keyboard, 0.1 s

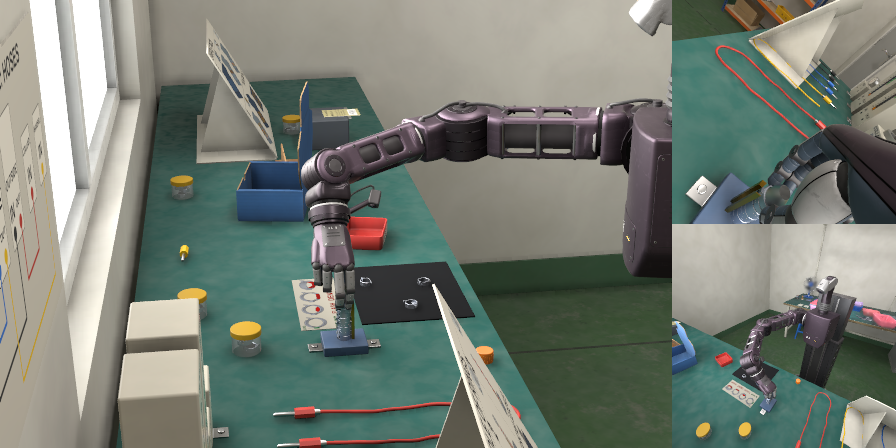R -4 734 1537, 0 100 0, 11 0 -99, 14, tips 12 23 105, 20 51 106, 5 50 106, -8 35 49, -18 34 45. Base. Camera 819, -1 37 93, 100 2 0

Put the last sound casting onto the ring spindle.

> x2 thumb 0 -4 1 index 0 3 1 middle 0 2 0
